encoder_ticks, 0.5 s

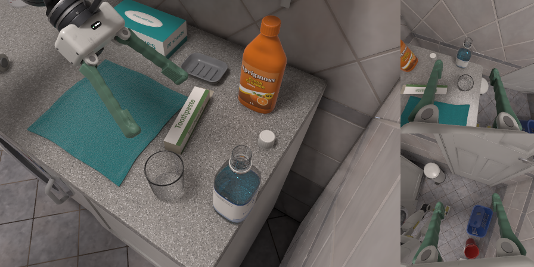R joints 44 126 29 141 -66 39 -45, 369 -374 396, 40 7 -91, 44 -89 12, 124. L joints 94 117 -66 131 -39 -7 -64, 466 602 257, 78 3 -63, 10 -99 8, 124. Torso joints 476. Camera 719 369 637, -34 47 -81, 83 56 -2
2548,3486,2373,3650,1301,2490,1536,124,3123,3377,1298,3537,1600,1965,1317,124,476

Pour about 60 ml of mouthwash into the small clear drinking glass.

2549,3485,2372,3650,1300,2490,1535,124,3059,3236,1248,3372,1648,1982,1136,124,476
